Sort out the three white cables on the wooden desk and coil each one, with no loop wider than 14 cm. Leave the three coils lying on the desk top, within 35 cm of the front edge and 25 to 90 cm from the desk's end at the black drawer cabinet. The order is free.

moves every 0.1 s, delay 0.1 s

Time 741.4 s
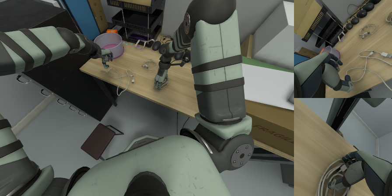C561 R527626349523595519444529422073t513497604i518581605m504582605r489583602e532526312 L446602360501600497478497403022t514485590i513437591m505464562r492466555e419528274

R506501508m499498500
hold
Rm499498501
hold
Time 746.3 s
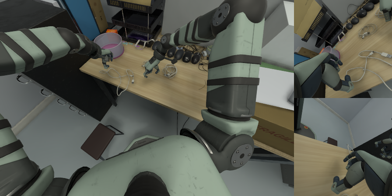C561 R503617355505600500406505466030t513511592i513570594m505536562r492533555e549527315 L446602359500600497478497403022t514485590i513437591m505464562r492466555e419528274

R462505501501517505500t501509499i501490498
R463507503500517504500t501509499i501490499
R465509505500517503500i501495500
R468512507500517502500i501495500
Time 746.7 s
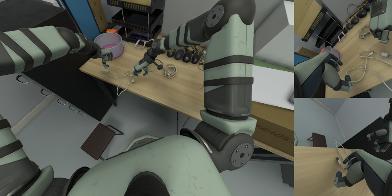C561 R487620357499600500400499491014t514522590i514559592m505536562r492533555e544529317 L446602360500600497478497403022t514485590i513437591m505464562r492466555e419528273

R472513507501516502500t499496500i500497499
R478515505501511501500t499494500i500499500
R485514503500506501500t500498500i500499500
R492509501t501503500
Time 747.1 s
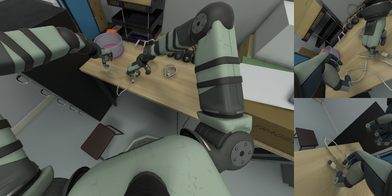C561 R477626360497600500400497508016t514519590i514557591m505536562r492533555e538534319 L446602359501600497478497403022t514485590i513437591m505464562r492466555e419528273

hold
Rt500503499i500496499
Rt500507498i501491497m500500498r500500498
Rt499500500i500499500m500501500r500501500
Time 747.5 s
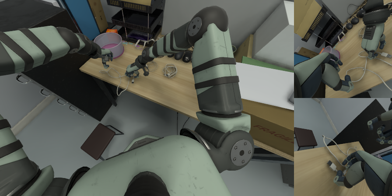C561 R476627360497600500400497508010t514523590i515555591m505536562r492533555e538535320 L446602359501600497478497403022t514485590i513437591m505464562r492466555e419528273

Rt500499501i500503501
R500500500r500500501
R501499500m500500501
hold
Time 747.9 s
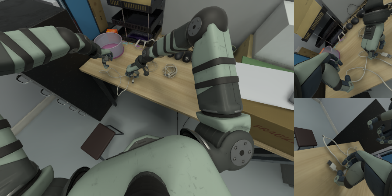C561 R476627360497600500400497508011t514523591i515556592m505537562r492534555e538535320 L446602359501600497478497403022t514485590i513437591m505464562r492466555e419528273

hold
hold
R500505502
R501510504
R502511503
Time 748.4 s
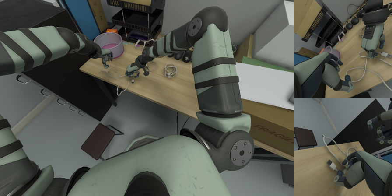C561 R476628361497600500400497508011t514523591i515556592m505537562r492534555e538536320 L446602360501600497478497403022t514485590i513437591m505464562r492466555e419528274

R501509502
R500508501
R500507500
hold
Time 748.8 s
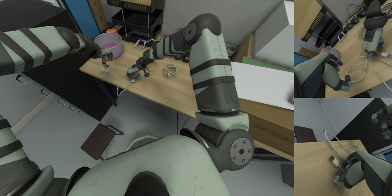C561 R477633362497600500400497508011t514523591i515556592m505537562r492534555e537540322 L446602359501600497478497403022t514485590i513437591m505464562r492466555e419528273

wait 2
Ri499499500
Rt500503500i500497500
Rt500505500i500495500
hold
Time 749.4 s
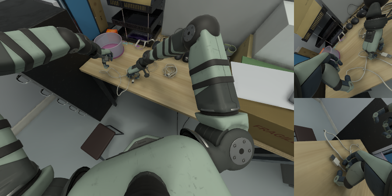C561 R477633362497600500400497508010t514524590i515555591m505537562r492534555e537540322 L446602360501600497478497403022t514485590i513437591m505464562r492466555e419528274

Ri500495500
Ri500495500
hold
Rt500501500i500495500
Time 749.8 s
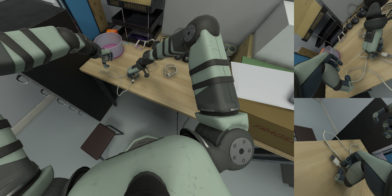C561 R477633362497600500400497508003t514528590i515550591m505537562r492534555e537540322 L446602360501600497478497403022t514485590i513437591m505464562r492466555e419528274

Rt500502500i500495500
Rt500503500
Rt500504500i500495500
hold
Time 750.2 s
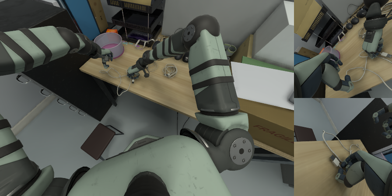C561 R477633362497600500400497508000t514529590i516546592m505537562r492534555e537540322 L446602360501600497478497403022t514485590i513437591m505464562r492466555e419528274

Rt500504500i500496499
R502502499t500504500i501495499
Rt500504500
Rt500500499i500499500
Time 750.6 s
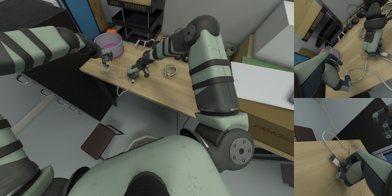C561 R477633362497600500400497508000t514532591i516544592m505537562r492534555e537540322 L446602360501600497478497403022t514485590i513437591m505464562r492466555e419528274

Rt501506496i501494496m500500499r500500499
Rt501512493i502489492m500500497r500500497
Rt502515491i503486490
Rm500500497
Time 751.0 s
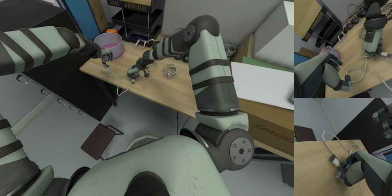C561 R477633362497600500400497508000t515533590i516544591m505537561r492534554e537540322 L446602360501600497478497403022t514485590i513437591m505464562r492466555e419528274

Rm500500497r500500498
Rr500500498
Rm500500497r500500498
Rr500500498
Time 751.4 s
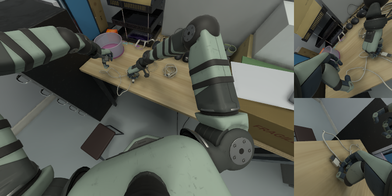C561 R477633362497600500400497508000t515533590i516544592m505537557r492534551e537540322 L446602360501600497478497403022t514485590i513437591m505464562r492466555e419528274

Rm500500497r500500498
Rr500500498
Rm500500498r500501498
Rm500501498
hold
Rr500501499
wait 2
R506496498r500501500
